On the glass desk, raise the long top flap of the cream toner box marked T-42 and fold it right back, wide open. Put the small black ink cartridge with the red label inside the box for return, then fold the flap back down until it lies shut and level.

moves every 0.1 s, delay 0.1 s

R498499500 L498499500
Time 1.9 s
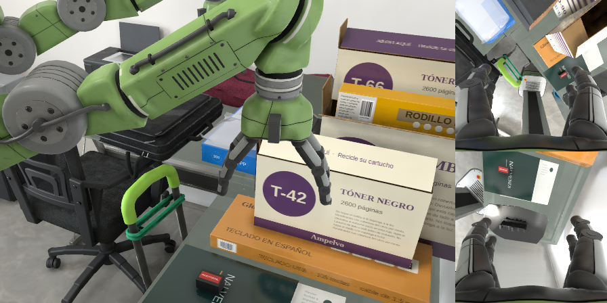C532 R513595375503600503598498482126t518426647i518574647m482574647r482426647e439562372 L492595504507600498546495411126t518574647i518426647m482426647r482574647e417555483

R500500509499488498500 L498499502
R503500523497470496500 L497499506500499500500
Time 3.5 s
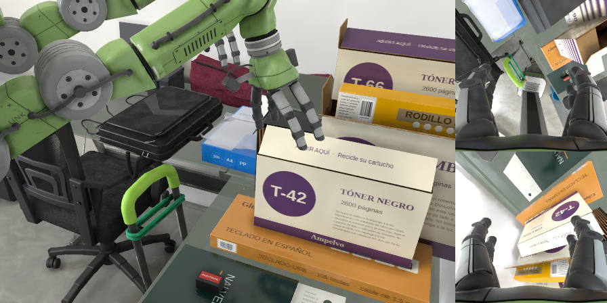C532 R524598427532594492445526579126t518426647i518574647m482574647r482426647e439561396 L487595517508600498554494416126t518574647i518426647m482426647r482574647e415557489

R505504535483457498500 L495499508501498500500
R504505535482457499500 L495499507501498500500
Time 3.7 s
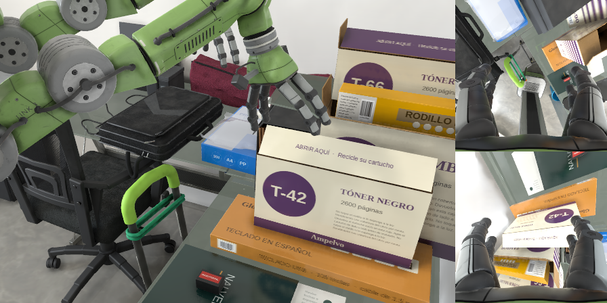C532 R525599435536593490424536554126t518426647i518574647m482574647r482426647e439560400 L487595519508600498555494417126t518574647i518426647m482426647r482574647e415557489

R500507535482458501500 L495500507500498500500
R497509537482458503500 L495499507
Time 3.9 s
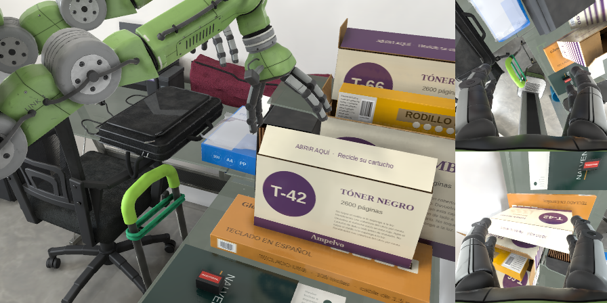C532 R526601442539592489411540523126t518426647i518574647m482574647r482426647e440559404 L486595521508600499556495418126t518574647i518426647m482426647r482574647e414557490

R495510538482457504500 L495499507500498500500
R494511538483457504500 L495499507
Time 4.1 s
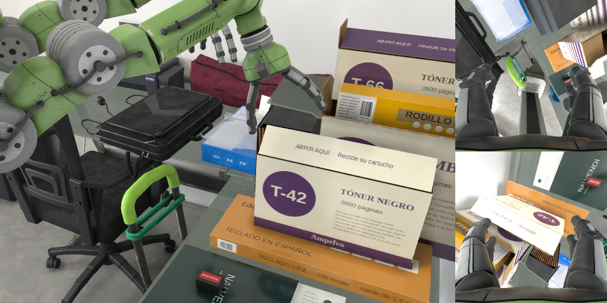C532 R525603451539591489408538489126t518426647i518574647m482574647r482426647e441557409 L485595523508600499557494418126t518574647i518426647m482426647r482574647e414557491

R493512538483457504500 L494499508500498500500
R494512538482457504500 L494499507500498500500
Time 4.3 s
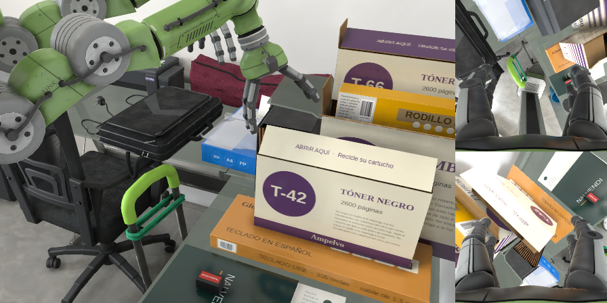C532 R524605459539591489415532457126t518426647i518574647m482574647r482426647e442556414 L484595525508600499558494419126t518574647i518426647m482426647r482574647e414557492

R494512538482457504500 L495499507500498500500
R494513538482458505500 L495499507500498500500
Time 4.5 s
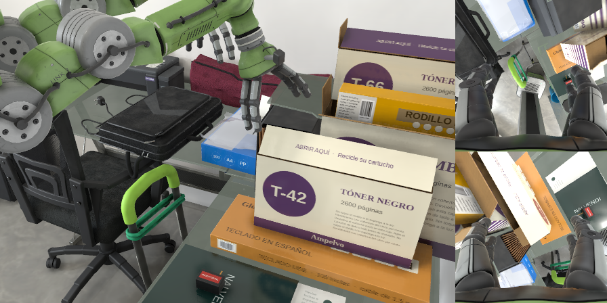C532 R523608467540591489433521429126t518426647i518574647m482574647r482426647e443555420 L483595526508600499560494420126t518574647i518426647m482426647r482574647e413557493

R495510529486466504500 L495499507500498500500
R496505517492479502500 L494500506
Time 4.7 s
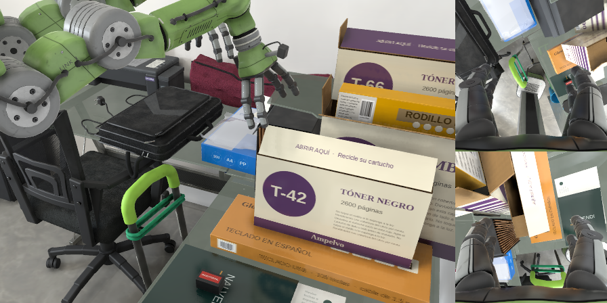C532 R522611476539591489457508410126t518426647i518574647m482574647r482426647e444553425 L482595529508600499561494421126t518574647i518426647m482426647r482574647e413557493

R497502506498491501500 L495499503500499500500
R499500499500498500500 L497498500
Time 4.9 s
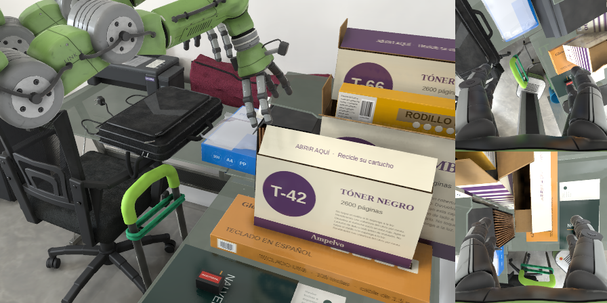C532 R522611477539591489461506408126t518426647i518574647m482574647r482426647e444553426 L482595530508600498561494421126t518574647i518426647m482426647r482574647e412557494

Re502527500
Re502527500
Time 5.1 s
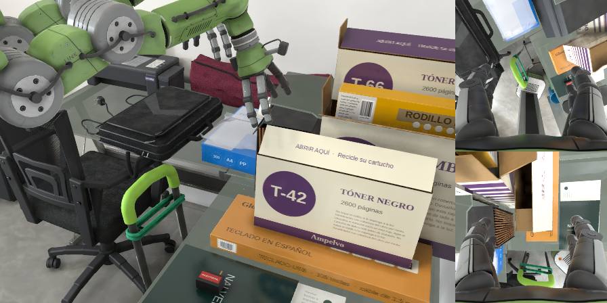C532 R522611477540591489461506408126t518426647i518574647m482574647r482426647e444553426 L482595530508600499562494421126t518574647i518426647m482426647r482574647e412557494

R499499498
hold
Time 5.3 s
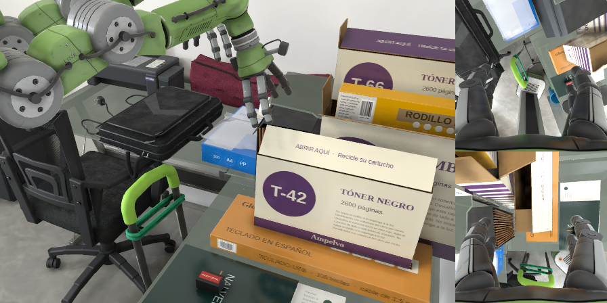C532 R522611477540591489460507408126t518426647i518574647m482574647r482426647e444553426 L482595530508600499562494421126t518574647i518426647m482426647r482574647e412557494

Re501526500
R498498497 L498498497
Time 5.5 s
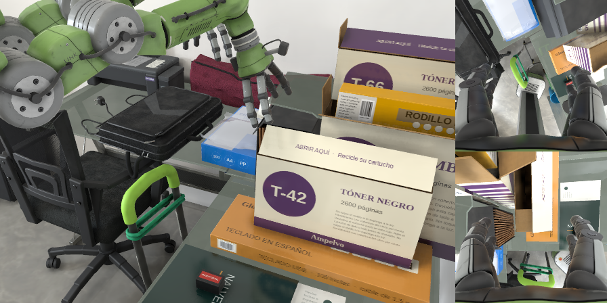C532 R522611477540591489460507408126t518426647i518574647m482574647r482426647e444553426 L482595530508600499562494421126t518574647i518426647m482426647r482574647e412557494

Re501527499
R498499496
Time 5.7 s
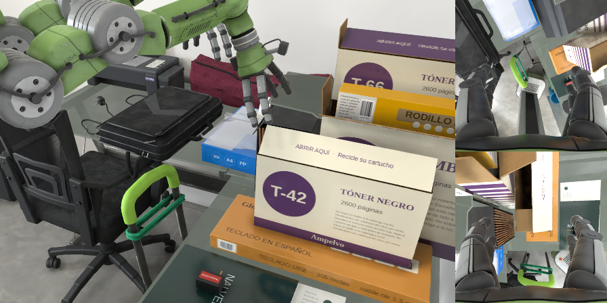C532 R522611477540591489460507408126t518426647i518574647m482574647r482426647e444553426 L481595530508600499562494421126t518574647i518426647m482426647r482574647e412557494

hold
hold
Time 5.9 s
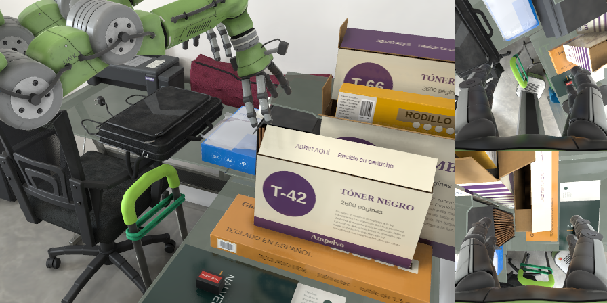C532 R522611476540591489460507408126t518426647i518574647m482574647r482426647e444553426 L481595529508600499562494421126t518574647i518426647m482426647r482574647e412557494

R503518498
R506538497
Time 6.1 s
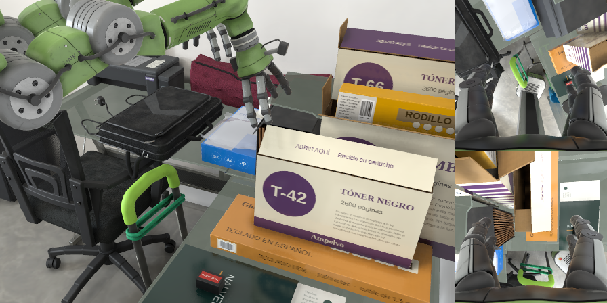C532 R522613476540591490460507408126t518426647i518574647m482574647r482426647e444554426 L481595529508600499562494421126t518574647i518426647m482426647r482574647e412557494

R508549495
R508545496
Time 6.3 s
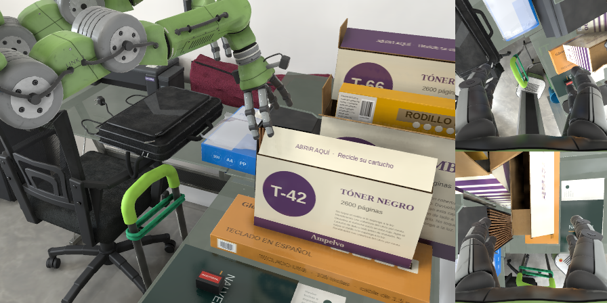C532 R524624476539591489460506408126t518426647i518574647m482574647r482426647e446559426 L481595530508600499562494421126t518574647i518426647m482426647r482574647e412557494

R505540497
R502533497 L498499498
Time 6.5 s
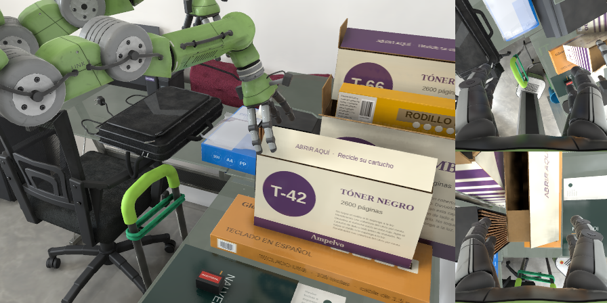C532 R526633475539591489460506409126t518426647i518574647m482574647r482426647e448563427 L482595529508600499562494421126t518574647i518426647m482426647r482574647e412557494

R500526498
R498522498
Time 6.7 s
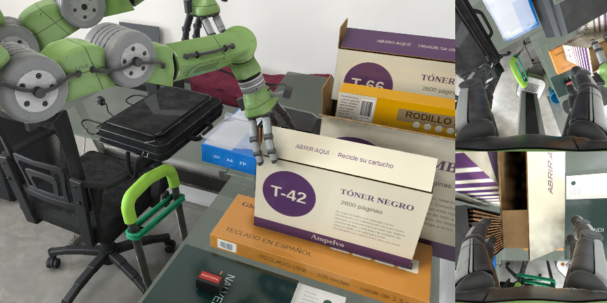C532 R526639475539591489460506409126t518426647i518574647m482574647r482426647e448565427 L481595529508600499562494421126t518574647i518426647m482426647r482574647e412557494

R498513498501499499500
R498507498
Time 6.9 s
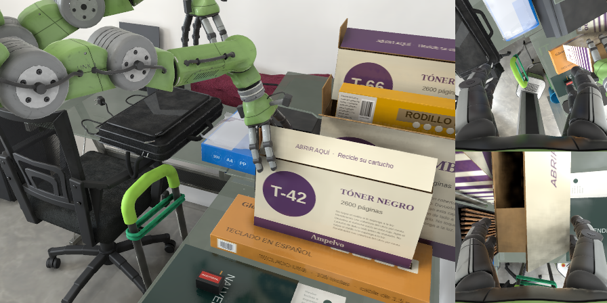C532 R526642475540591489460506408126t518426647i518574647m482574647r482426647e448567428 L481595530508600499562494421126t518574647i518426647m482426647r482574647e412557494

R499502498
hold
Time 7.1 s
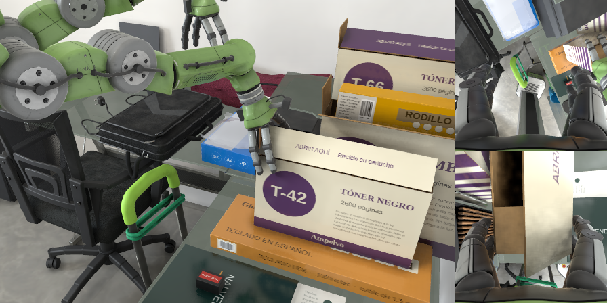C532 R526643476540591490461507408126t518426647i518574647m482574647r482426647e448567428 L481595529508600499562494421126t518574647i518426647m482426647r482574647e412557494

hold
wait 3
R498498496
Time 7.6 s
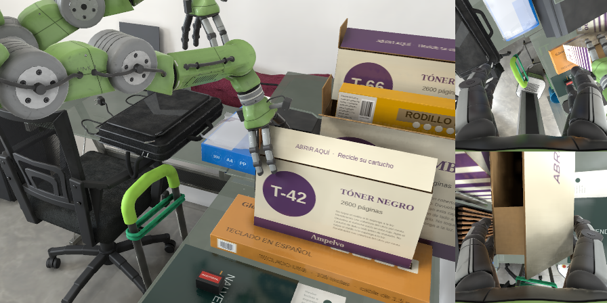C532 R526643476540591490461507408126t518426647i518574647m482574647r482426647e448567428 L481595529508600499562494421126t518574647i518426647m482426647r482574647e412557494

hold
hold
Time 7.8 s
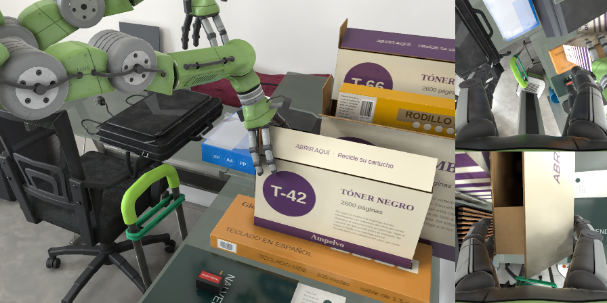C532 R526643475540591490461507408126t518426647i518574647m482574647r482426647e448567427 L481595530508600499562494421126t518574647i518426647m482426647r482574647e412557494

hold
Rt500503500i500497500m500497500r500503500
Rt500508500i500492500m500492500r500508500
Rt500512500i500488500m500488500r500512500
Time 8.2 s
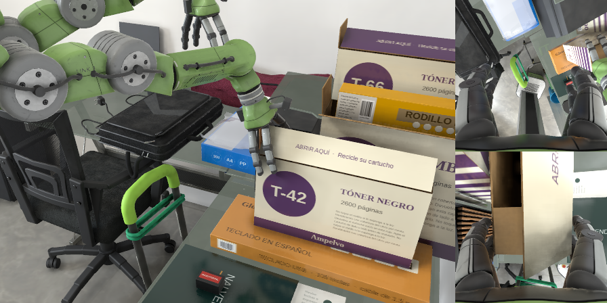C532 R526643475540591490461507408126t518428647i518571647m482572647r482428647e448567427 L481595529508600499562494421126t518574647i518426647m482426647r482574647e412557494

Rt500510500i500489500m500489500r500511500
Rt500507500i500496500m500496500r500496500
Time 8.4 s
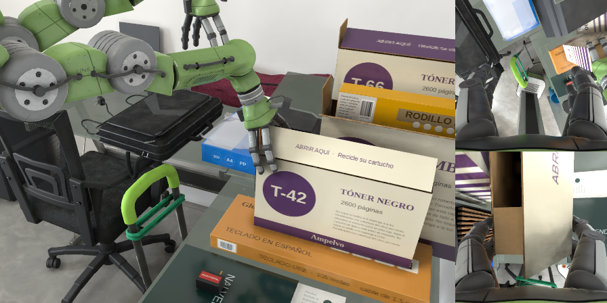C532 R526643475540591490461507408111t518436647i518563647m482564647r482436647e448567427 L481595530508600499562494421126t518574647i518426647m482426647r482574647e412557494

Rt500498501i500497501m500496501r500503501
Rt500504502i500487502m500486502r500516502
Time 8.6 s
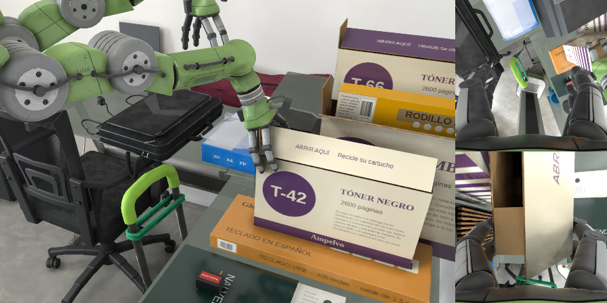C532 R526643475540591490461507408110t518436647i518562647m482563647r482434647e448567427 L481595530508600499562494421126t518574647i518426647m482426647r482574647e412557494

Rt500513503i500476502m500476502r500527502
Rt500516503i500474502m500473502r500525502
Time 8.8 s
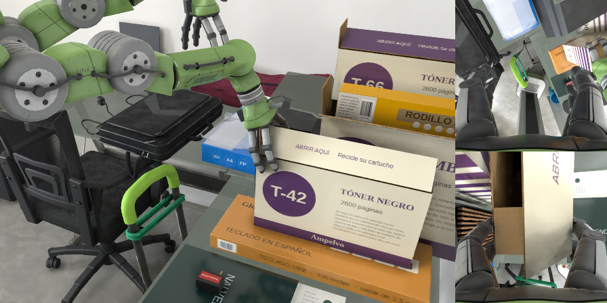C532 R526643475540591490461507408108t518437648i518561647m482562647r482439647e448567427 L481595529508600499562494421126t518574647i518426647m482426647r482574647e412557494

hold
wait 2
R492499493
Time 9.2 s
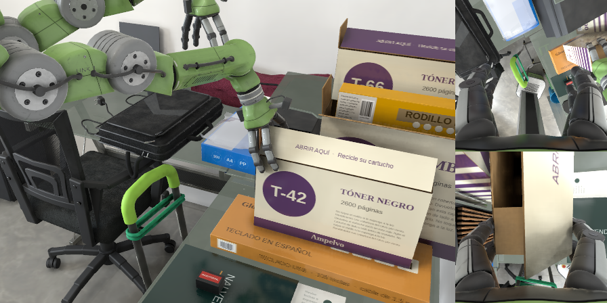C532 R526643475540591490461507408107t518437648i518560647m482561647r482439647e448567427 L481595529508600499562494421126t518574647i518426647m482426647r482574647e412557494

R486499489501499500500e487525486
R483499486501498501500e484531483
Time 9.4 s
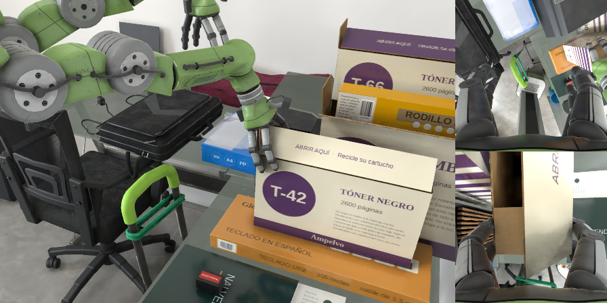C532 R525643474540591490461507408107t518437648i518560648m482561647r482439647e445572424 L482595530508600498562494421126t518574647i518426647m482426647r482574647e412557494

R482499486 L498498498501500500500
R483499486500499500500
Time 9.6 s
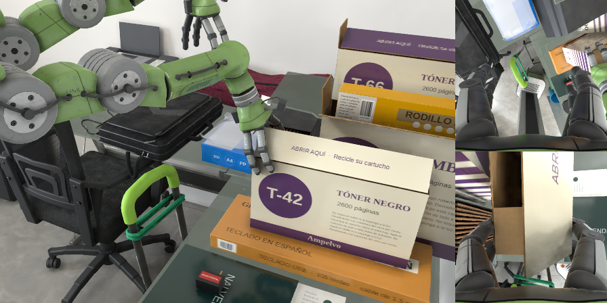C532 R521643472540591491463508407107t518437648i518560648m482561647r482439647e441578420 L481595530508600499562494421126t518574647i518426647m482426647r482574647e412557494

R485499488500499500500
R489499491
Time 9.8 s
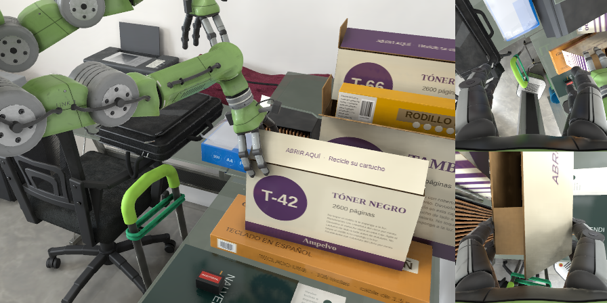C532 R518643469541591492464508407107t518437648i518560648m482561647r482439647e438581417 L481595529508600499562495421126t518574647i518426647m482426647r482574647e412557494

R494499495
hold
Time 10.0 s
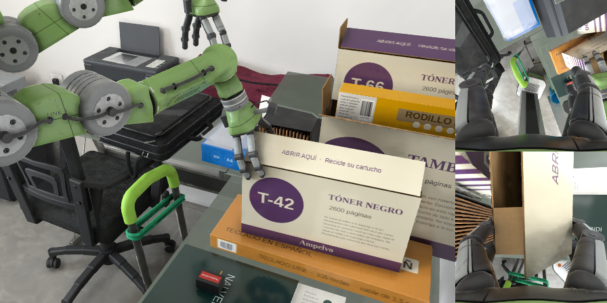C532 R516643468541591492465508407107t518437648i518560648m482561647r482439647e437582416 L481595529508600499562495421126t518574647i518426647m482426647r482574647e412557494

hold
L499499498
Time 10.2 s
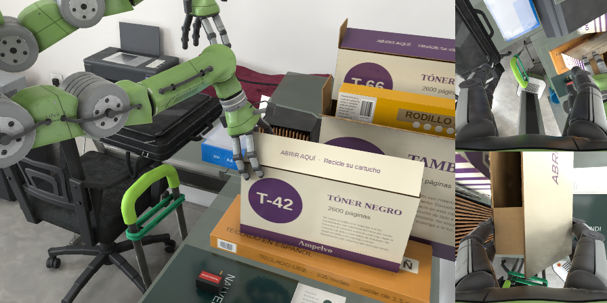C532 R516643468541591492465508407107t518437648i518560648m482561647r482439647e437582416 L481595530508600499562495421126t518574647i518426647m482426647r482574647e412557494

hold
Rt500511502i500482502m500481502r500518502
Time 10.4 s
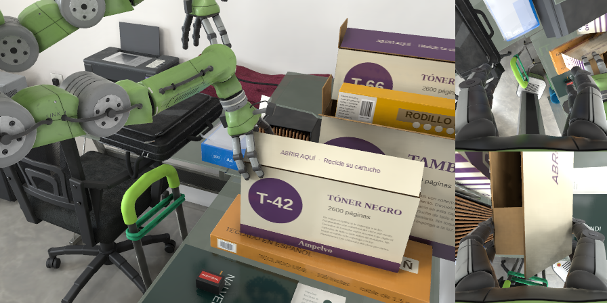C532 R516643468541591492465508407107t518437648i518560648m482561647r482439647e437582416 L481595530508600499562495421126t518574647i518426647m482426647r482574647e412557494

Rt500504501i500494501m500494501r500506501
Rt500499500i500501500m500501500r500499500
Rt500499500i500501500m500501500r500499500
Rt500498500i500501500m500501500r500498500
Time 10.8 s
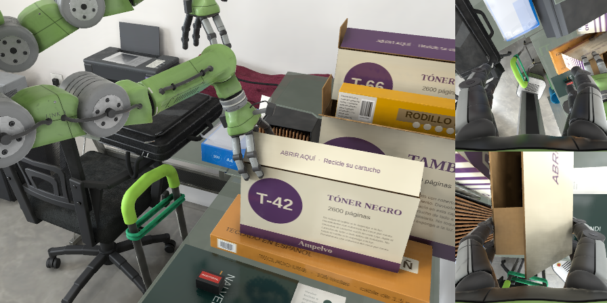C532 R516643468540591492464508407112t518434648i518563647m482564647r482436647e437582416 L481595530508600499562495421126t518574647i518426647m482426647r482574647e412557494

Rt500498500i500502500m500501500r500498500
Rt500495500i500506500m500505500r500494500
Rt500495499i500507500m500507500r500493500
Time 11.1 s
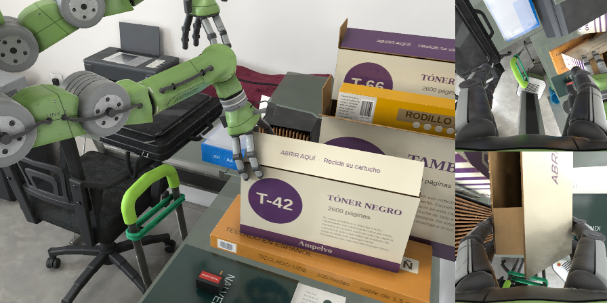C532 R516643468540591492464507407117t518432648i518565647m482565647r482433647e437582417 L481595530508600499562495421126t518574647i518426647m482426647r482574647e412557494

Rr500493500
Rt500499499
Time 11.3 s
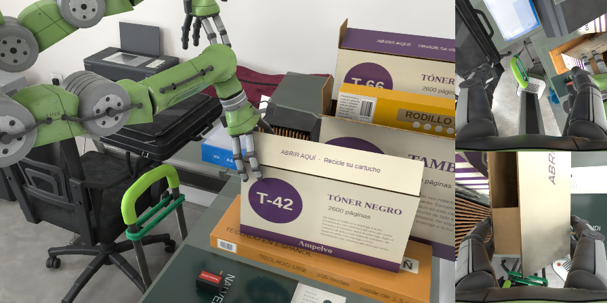C532 R516643468540591492464507407125t518429647i518570647m482571647r482427646e437582417 L481595530508600499562495421126t518574647i518426647m482426647r482574647e412557494

Ri500501500
Rr500502501
R499498498r500503500
R499490498r500504500
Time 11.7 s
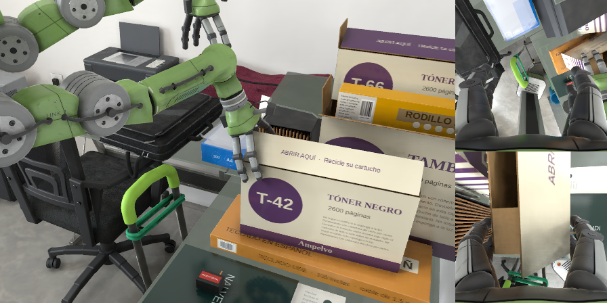C532 R516643468540591492464508407126t518429646i518571647m482571647r482426646e437582417 L481595530508600499562495421126t518574647i518426647m482426647r482574647e412557494

R499481498r500503500
R500476498500500501500r500501500
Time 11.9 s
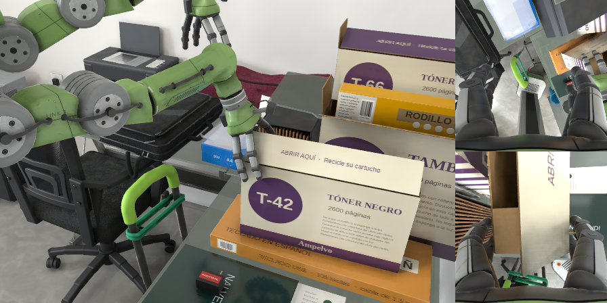C532 R516640468540591492464508407126t518429646i518571647m482571647r482429647e437581416 L481595530508600499562495421126t518574647i518426647m482426647r482574647e412557494

R501477496501500502500r500499500
R505478490504499504500
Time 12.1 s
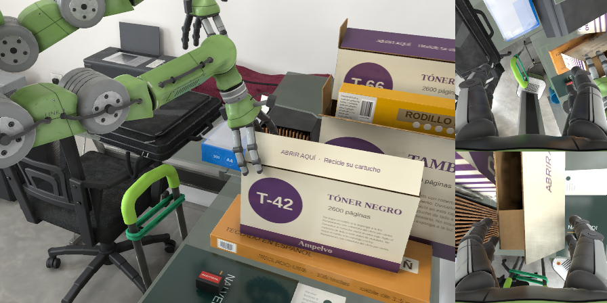C532 R516634467539592492464508407126t518429646i518571647m482571647r482430647e438579416 L481595530508600499562495421126t518574647i518426647m482426647r482574647e412557494

R508482484508499506500
R508488485507500505500
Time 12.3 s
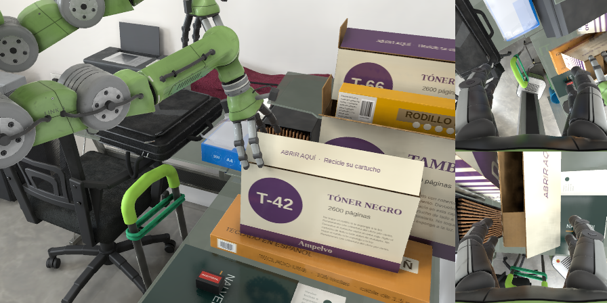C532 R517631466537593496465510407126t518429646i518571647m482571647r482429646e439578413 L481595530508600499562495421126t518574647i518426647m482426647r482574647e412557494

R504493490504500503500
hold
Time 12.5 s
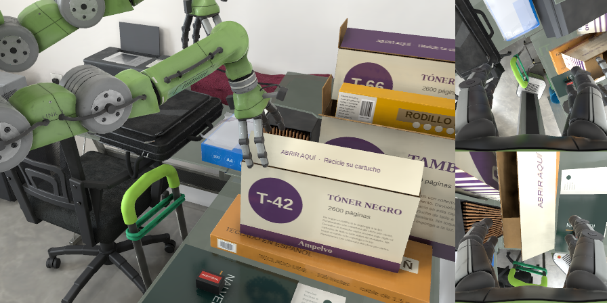C532 R519629463534594500464513408126t518429646i518571647m482571647r482429646e440578412 L481595529508600499562495421126t518574647i518426647m482426647r482574647e412557494

hold
R499499500
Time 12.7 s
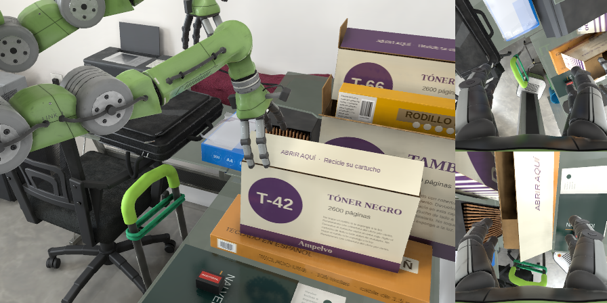C532 R519629463533594501464513408126t518429646i518571647m482571647r482429646e440578411 L482595529508600499562495421126t518574647i518426647m482426647r482574647e412557494

hold
R499499498t500503500i500499499m500498499r500503500
